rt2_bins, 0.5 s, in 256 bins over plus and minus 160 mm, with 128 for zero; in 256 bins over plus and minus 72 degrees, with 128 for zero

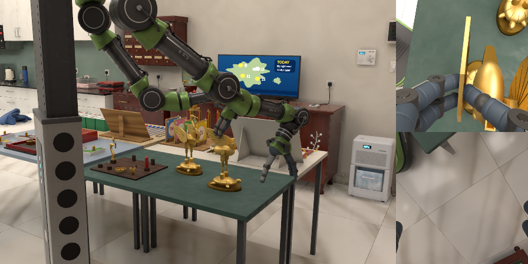R 630 -260 903, 0 0 -100, 100 0 0, 126, tips 0 -75 146, 12 74 147, -12 74 147. L 611 142 989, -26 33 -91, 86 51 -6, 0, tips 0 7 144, 12 -8 146, -12 -7 146. Base. Camera -312 -1371 1377, 46 86 -21, 88 -47 1

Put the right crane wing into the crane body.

0 128 128 128 128 128 128 0 128 128 128 128 128 128 128 128 128 129 126 125 128 129 128 255 128 129 129 128 128 128 128 128 128 128 128 128
